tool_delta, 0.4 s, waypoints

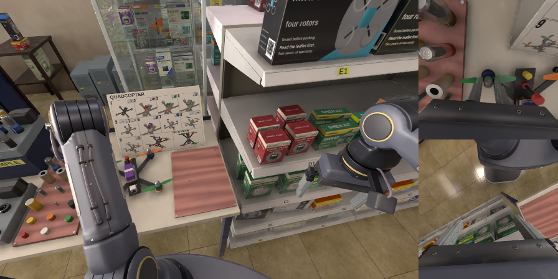R 276 396 199, 0 100 0, -97 0 23, 110. L -458 639 483, 0 100 1, 97 -1 26, 24. Base. Camera 700, 0 72 70, 100 0 0

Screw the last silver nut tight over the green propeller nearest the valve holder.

R500500500500500500500 L500500500500500500476
